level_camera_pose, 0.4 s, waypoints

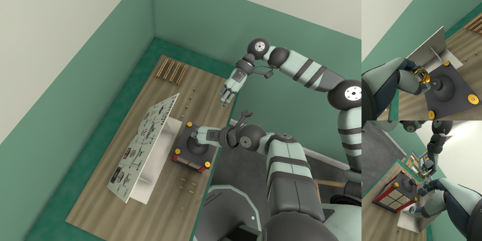R 224 590 336, -19 95 -24, -57 -31 -76, 40, tips 12 13 104, 20 65 105, 5 65 105, -8 34 55. L 130 598 189, 3 99 13, 98 0 -21, 19, tips 13 -23 104, 20 -54 105, 5 -54 105, -8 -36 46. Base. Camera 880, 8 92 38, 100 -8 0
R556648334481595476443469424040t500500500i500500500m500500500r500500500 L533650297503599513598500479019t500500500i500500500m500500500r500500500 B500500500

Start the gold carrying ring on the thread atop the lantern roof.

R556648334481595476443469424039r499500500 L532657297503599513598500479004t501487496i498509497m500507497
